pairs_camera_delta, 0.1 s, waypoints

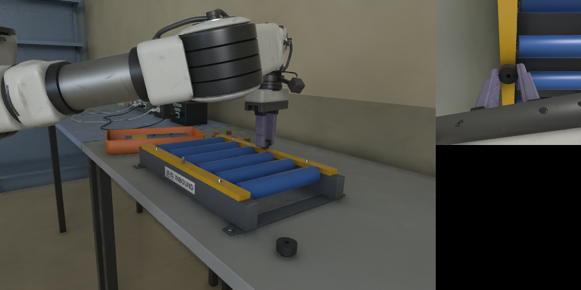R 112 -11 753, -2 97 23, -67 16 -72, 27. Base. Camera 1043, 2 -97 -24

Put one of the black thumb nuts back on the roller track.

position x=+0 y=+2 z=-1 rotation rx=-0.4 ry=+37.6 rz=+8.1 grip=-5 | base forward=+0 left=+0 turn_left=+0.0
